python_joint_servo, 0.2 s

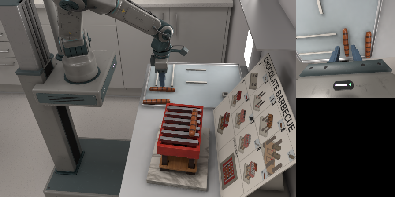R joints -111 -39 -107 128 -51 51 37, 432 -69 938, 0 0 -100, 0 -100 0, 35. Torso joints 523. Base. Camera 521 -1031 1637, -12 76 -63, 99 12 -5
arm.servo_j([-1.944, -0.685, -1.870, 2.236, -0.886, 0.897, 0.648])
arm.gripper.move(0.035)
torso.move(0.523)
base.move(0.000, 0.000, 0.000)

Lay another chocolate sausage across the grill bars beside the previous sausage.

arm.servo_j([-1.954, -0.692, -1.885, 2.238, -0.899, 0.888, 0.655])
